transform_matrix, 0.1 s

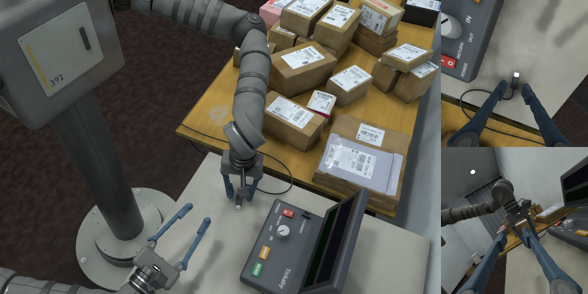R 521 -75 141, 2 99 15, 93 3 -36, 36. L 539 91 36, 0 0 -100, -90 -43 0, 36. Camera 786 -348 878, -36 50 -79, 82 58 0
right matrix: 0.359 0.933 0.023 0.521 -0.150 0.033 0.988 -0.075 0.921 -0.359 0.151 0.141; gripper: 0.036
left matrix: 0.426 -0.905 0.002 0.539 -0.905 -0.426 0.002 0.091 0.000 -0.003 -1.000 0.036; gripper: 0.036

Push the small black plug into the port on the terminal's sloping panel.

right matrix: 0.359 0.933 0.023 0.522 -0.150 0.033 0.988 -0.075 0.921 -0.359 0.151 0.141
left matrix: 0.428 -0.904 0.004 0.539 -0.904 -0.428 0.002 0.091 0.000 -0.004 -1.000 0.020
